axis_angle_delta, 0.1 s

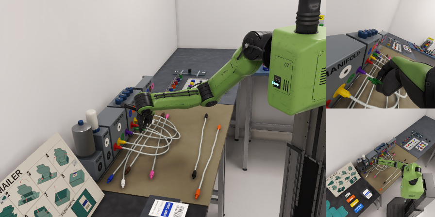R 398 -542 967, 14 -18 -97, -64 -76 5, 8, tips 14 35 124, 24 59 125, 7 58 125, -10 43 56. Base. Camera 876 756 1720, -37 -82 -43, -90 44 -6

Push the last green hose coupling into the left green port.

position: 0.5 -0.6 -0.8; rotation: 0.69 0.29 -0.66 1.9; gripper: 0.0; thumb: 0.2 1.9 -0.7; index: -0.2 -1.0 -0.4; middle: -0.1 -0.9 -0.4; ring: 0.0 0.0 0.0
base: 0.0 0.0 0.0
